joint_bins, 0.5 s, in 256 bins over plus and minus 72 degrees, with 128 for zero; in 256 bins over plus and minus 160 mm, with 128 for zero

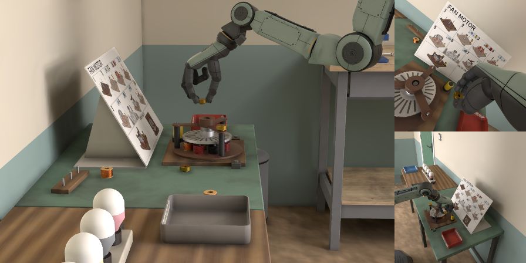R joints 30 10 100 17 -77 -26, 584 -206 141, 0 0 -100, 100 -5 0, 17, tips 19 38 148, 31 73 150, 7 75 150, -14 52 68. Torso joints 772. Base. Camera 529 1663 511, 4 -97 -25, -100 -4 -1

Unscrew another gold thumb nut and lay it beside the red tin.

129 145 86 129 152 122 5 128 128 128 128 128 128 128 128 128 128 128 128 128 128 128 128
